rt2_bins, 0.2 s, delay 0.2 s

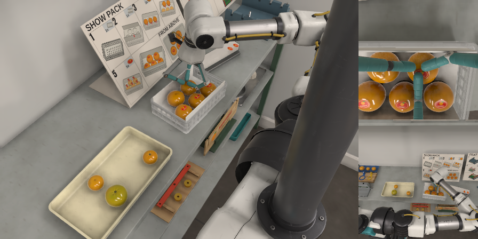R 476 -411 874, 14 -1 -99, -50 -86 -6, 9, tips 0 -11 167, 10 6 168, -9 5 166. Base. Camera 15 230 1628, 39 -52 -76, -79 -61 1

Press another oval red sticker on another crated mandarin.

0 128 127 139 128 128 130 238 128 128 128 128 128 128 128 128 128 128 128 128
